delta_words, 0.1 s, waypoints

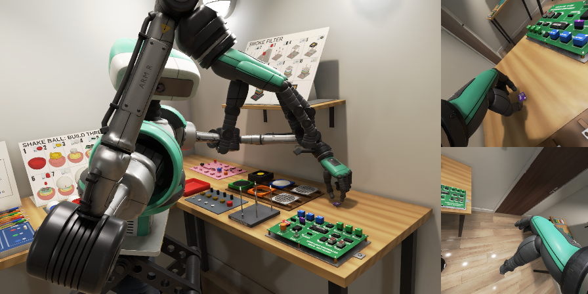R 54 102 471, 0 100 -1, 100 0 6, 96, tips 15 -12 123, 21 106 124, 4 106 125, -13 107 122, -28 104 102. L 368 451 1091, 3 100 -5, -46 6 88, 16, tips 15 -26 125, 15 -69 126, 6 -44 74, -10 -40 66, -22 -39 60. Base. Camera 486, -2 21 98, 100 9 0

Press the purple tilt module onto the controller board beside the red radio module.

R right 0 tipaway 1 L left 2 down 3 near 1 tipaway 0 open 1t500501500i500500500m500500500r500500500l500500500 B500500500
